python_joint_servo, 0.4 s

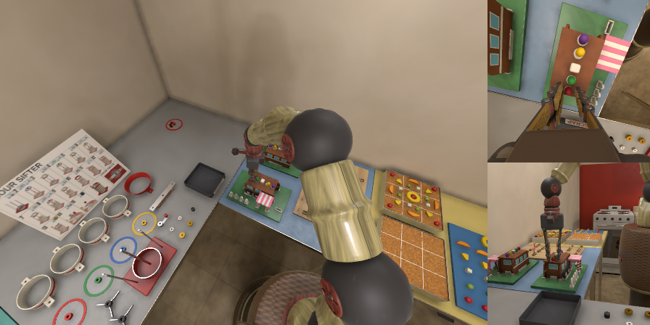R joints -27 22 33 84 0 40 114, 562 274 118, 0 0 -100, -100 -5 0, 25. Torso joints 273. Base. Camera 50 211 934, 57 12 -81, 21 -98 0
arm.servo_j([-0.475, 0.387, 0.574, 1.471, -0.003, 0.706, 1.993])
arm.gripper.move(0.025)
torso.move(0.273)
base.move(0.000, 0.000, 0.000)

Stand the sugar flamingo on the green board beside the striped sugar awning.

arm.servo_j([-0.423, 0.325, 0.539, 1.488, 0.008, 0.783, 1.952])
arm.gripper.move(0.021)
